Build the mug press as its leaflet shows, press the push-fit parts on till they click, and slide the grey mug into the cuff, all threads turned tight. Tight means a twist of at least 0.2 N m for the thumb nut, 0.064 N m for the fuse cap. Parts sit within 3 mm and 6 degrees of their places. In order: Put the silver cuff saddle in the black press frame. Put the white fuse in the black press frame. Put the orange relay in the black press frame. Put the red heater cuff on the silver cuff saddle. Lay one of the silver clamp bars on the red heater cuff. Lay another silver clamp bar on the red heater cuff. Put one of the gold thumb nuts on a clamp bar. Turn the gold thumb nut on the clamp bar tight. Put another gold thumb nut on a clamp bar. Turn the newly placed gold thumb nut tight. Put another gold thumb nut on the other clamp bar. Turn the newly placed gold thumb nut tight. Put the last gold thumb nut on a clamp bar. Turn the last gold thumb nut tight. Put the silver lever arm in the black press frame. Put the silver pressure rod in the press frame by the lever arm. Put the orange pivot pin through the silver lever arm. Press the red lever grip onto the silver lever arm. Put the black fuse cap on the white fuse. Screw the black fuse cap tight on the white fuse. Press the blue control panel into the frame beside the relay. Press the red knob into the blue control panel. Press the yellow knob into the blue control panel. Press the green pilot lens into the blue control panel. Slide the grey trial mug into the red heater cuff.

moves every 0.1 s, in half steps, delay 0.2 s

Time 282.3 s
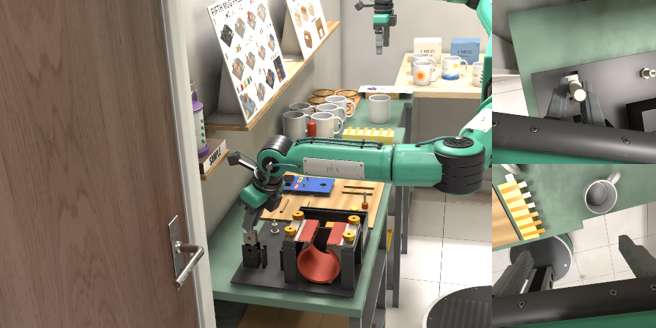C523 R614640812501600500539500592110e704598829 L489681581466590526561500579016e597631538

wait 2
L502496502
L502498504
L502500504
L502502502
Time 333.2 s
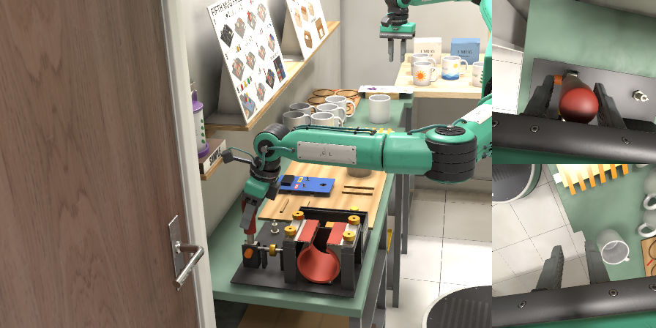C523 R622645790501600500412500547028e707594828 L488679583467594512530498595050e593626540

L521442493
L525432493
L525432493
L526444499500498500500
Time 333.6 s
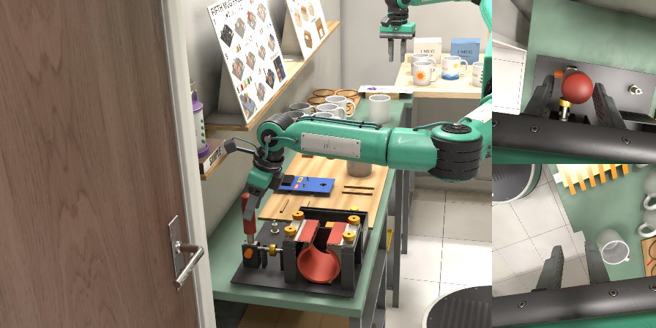C523 R622645790501600500412500547028e707594828 L491671582467594512530498595050e595625539

L529460507498496498490
L544480529498492496500
L561496551497486494500
L577506567499482492500
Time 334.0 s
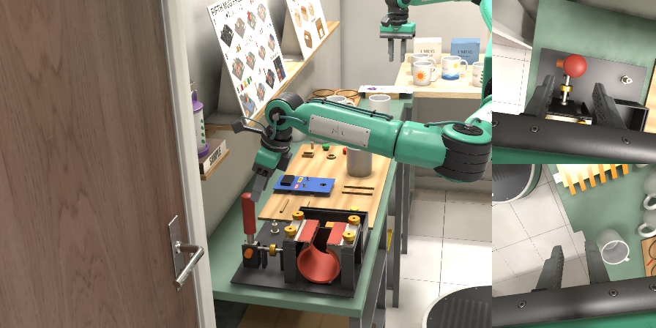C523 R622645790501600500412500547028e707594828 L496660581467594511529498596049e598624537

L588510578499478490500
L595512583499476490500
L595514585499476490500e495490505
L595514583499478490500
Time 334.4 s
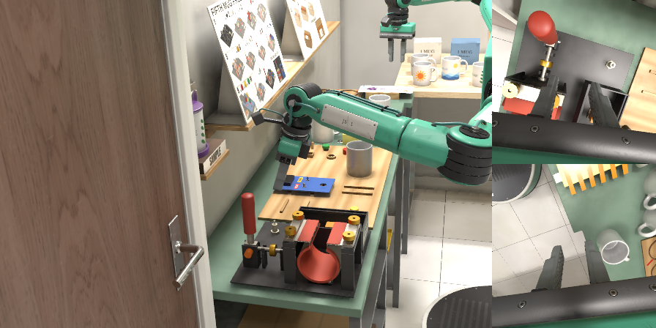C523 R622645790501600500412500547028e707594828 L511660594471595506517499599040e600625535

L593512583499478490500
L593514583501478490500
L591520582501478490500
L579540571501480490500
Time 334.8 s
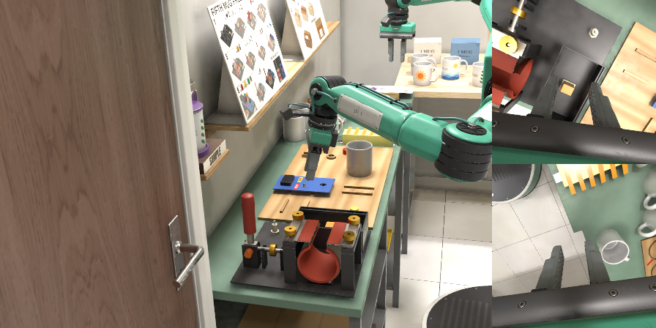C523 R622645790501600500412500547028e707594828 L530663611476597500500500600040e598624537

L564562559501484492500
L550588544501488494500e474504519
L540606531501490494500e476508519
L533610526501492496500e474514521
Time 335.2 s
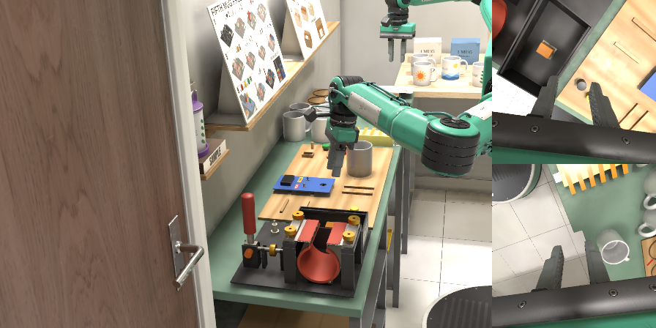C523 R622645791501600500412500547028e707594828 L546672625482598498486500599040e592623541

L529602523501494496500e473518523
L522576517502496498500
L516548512502496500500
L509522505
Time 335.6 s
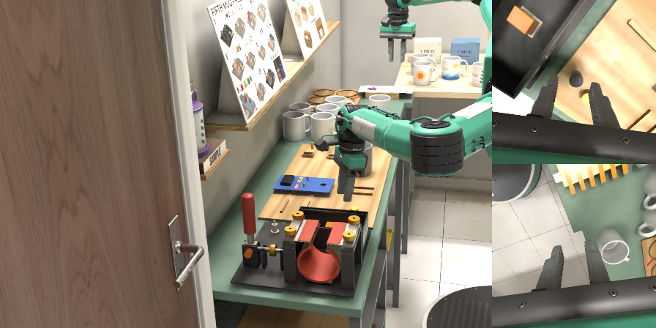C523 R622645791501600500412500547028e707594828 L553694631486599497480500598040e587625545

L504506501
hold
hold
hold
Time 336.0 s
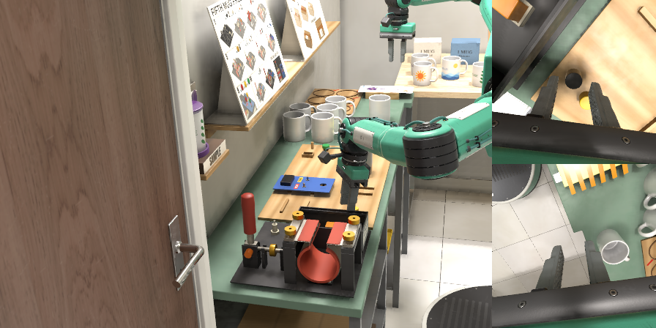C523 R622645791501600500412500547028e707594828 L555701633486599497478500598040e586627547

hold
hold
L500498498
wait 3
L502502500
L502508500
L500516500
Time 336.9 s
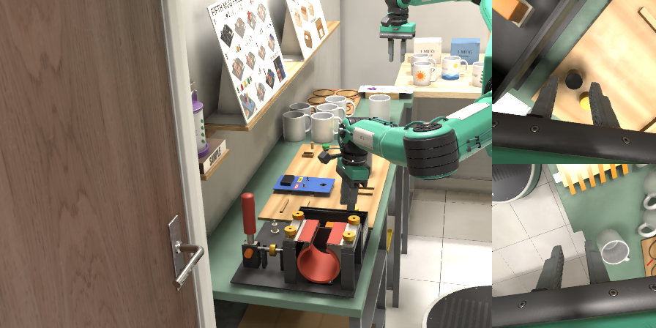C523 R622645791501600500412500547028e707594828 L554701633486599497478500598040e586627547

L500522498
L500524498
L502524500
L502518500
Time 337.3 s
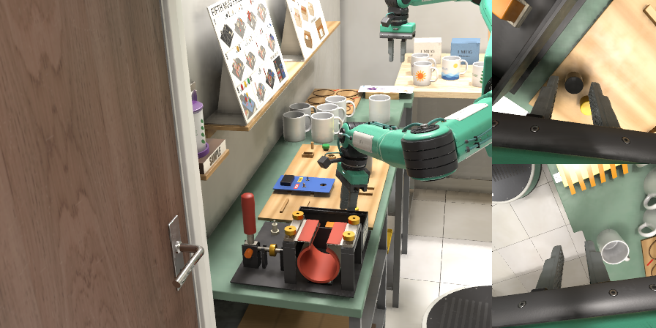C523 R622645791501600500412500547028e707594828 L554704633486599497478500598040e585628547

L502510500
L502504500
hold
hold
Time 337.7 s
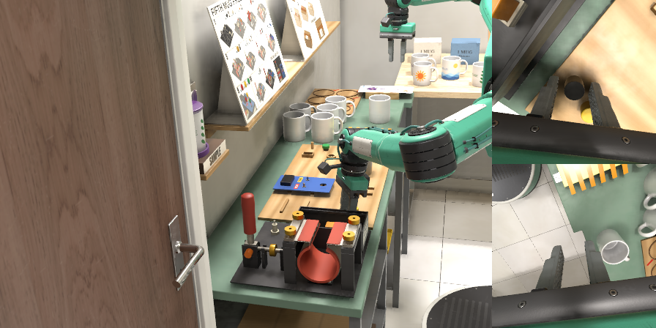C523 R622645791501600500412500547028e707594828 L554708633486599497478500598040e585629548

L502498500500500500460
hold
hold
hold
hold
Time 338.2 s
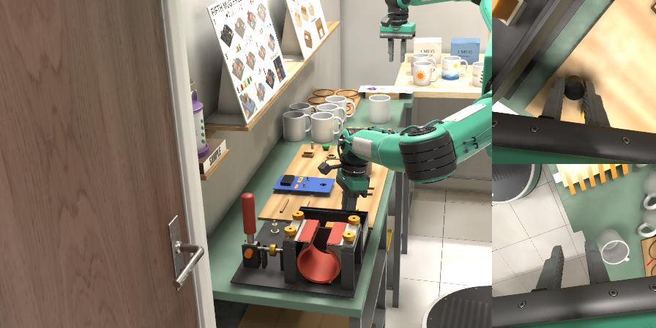C523 R622645791501600500412500547028e707594828 L554708633486599497478500598023e584629548

hold
L502488498
L502476498
L500460500
L500450500
L502454500e504484498
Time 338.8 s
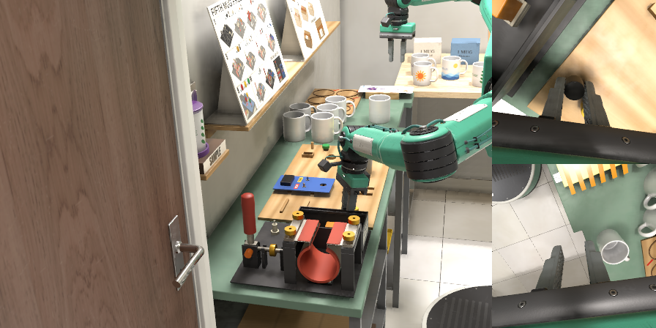C523 R622645791501600500412500547028e707594828 L554705633486599497478500598023e585629547

L502468500e502486498
L500482500
hold
hold
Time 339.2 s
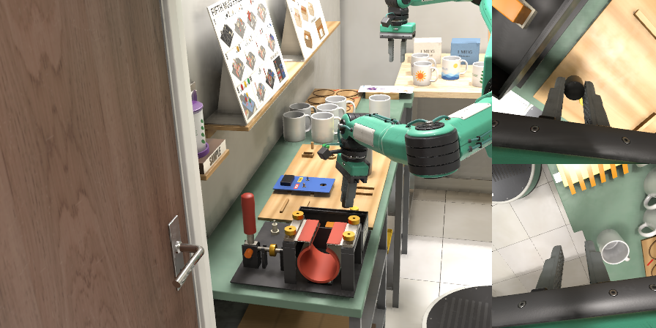C523 R622645791501600500412500547028e707594828 L554697633486599497478500598023e586626546

hold
L494488497
L481474494500496500500
L458460487500490500500
L437456481500484500500
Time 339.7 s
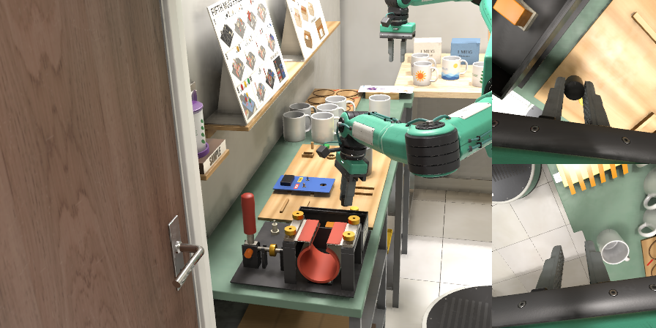C523 R622645791501600500412500547028e707594828 L553695633486599497478500598023e586626546

L416464476500478500500
L402478472500472500500
L391490469500468502500e477488523
L391498467500468502500
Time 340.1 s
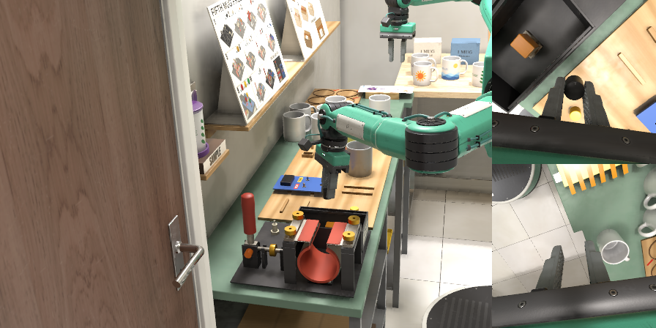C523 R622645791501600500412500547028e707594828 L538688629487599496465500594023e586624547

L393506469500470502500
L400518472500474502500
L418528476498480502500
L443534483498488502500
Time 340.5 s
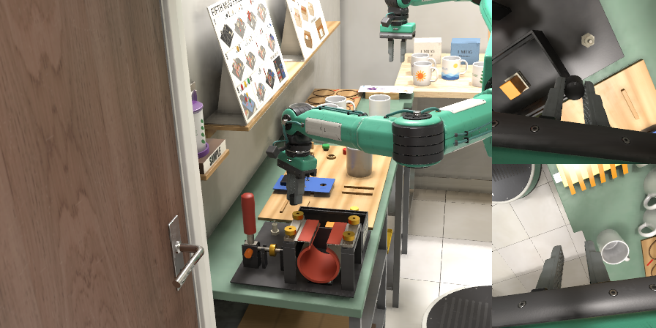C523 R622645791501600500412500547028e707593828 L516688622489599494445499584023e580623552

L471530490
L487520496500498502500
hold
hold
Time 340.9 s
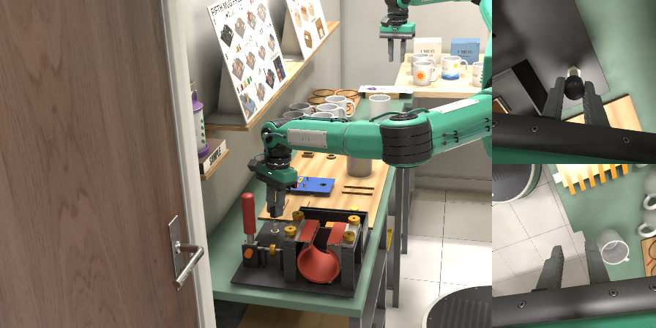C523 R622645791501600500412500547028e707594828 L505695619489599492439499579023e576624558

hold
hold
L502504500
L504510500e495498507
L504510500
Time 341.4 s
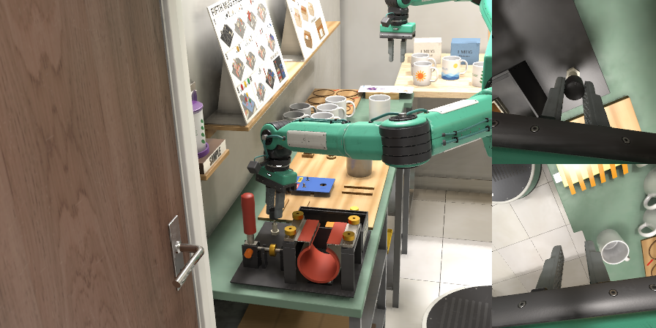C523 R622645791501600500412500547028e707594828 L505695619489599492439499579023e575625558

L502506500
L502506500
L502508500
L502516500
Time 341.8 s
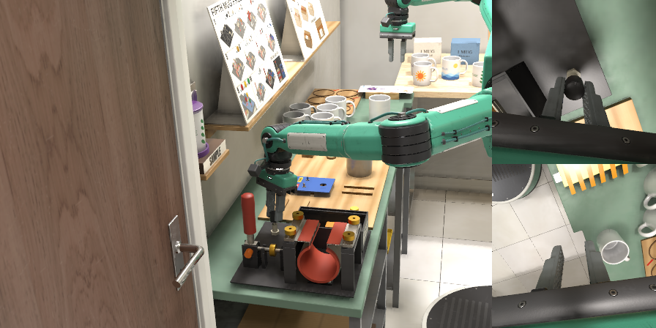C523 R622645791501600500412500547028e707594828 L505698619489599492439499579023e575625558

L502524500
L502518500
hold
hold
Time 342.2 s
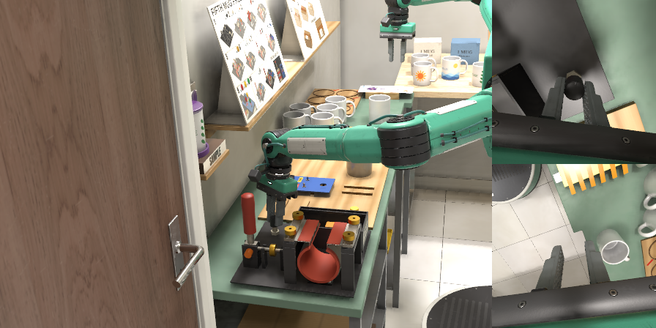C523 R622645791501600500412500547028e707594828 L505702619489599492439499579023e575626559

L502502498500542500500
L502502498500582500500e510502487
L502502498502602500500
L502502498502604500500
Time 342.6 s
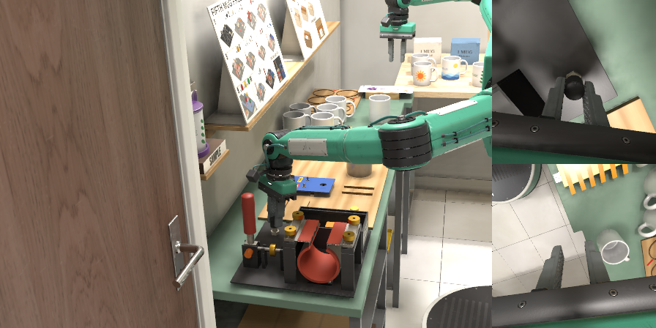C523 R622645791501600500412500547028e707594828 L505702619487599494455499589023e575626558

L502502498500606500500e507504491
L502502500500606498500
L502502500502606498500
L502502500502606498500
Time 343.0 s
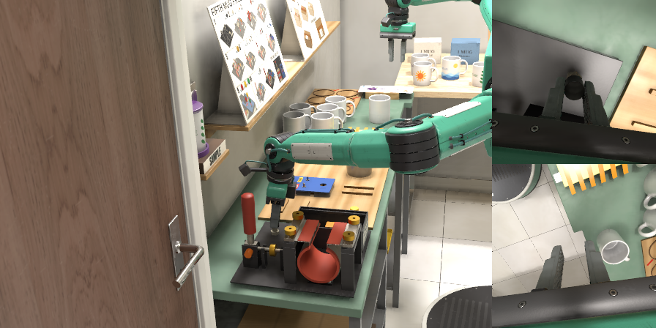C523 R622645791501600500412500547028e707593828 L505702619486599504527500596023e578627554

L502502500500604500500e495502507
L502502500500604500500
L502502500502606498500
L502502500502606498500
